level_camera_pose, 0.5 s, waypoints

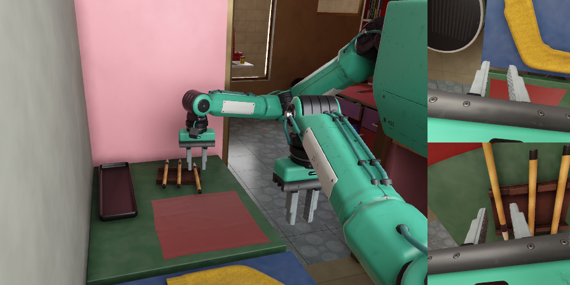R -44 472 994, 0 100 -1, -99 0 -13, 34. L 179 378 574, 0 100 0, -96 0 -27, 28. Base. Camera 1287, 1 37 93, 100 -2 0
R489618499500600499401500487034 L545594393500600500404500473028 B500500500

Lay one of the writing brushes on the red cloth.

R489624499500600499401499487034 L545594394
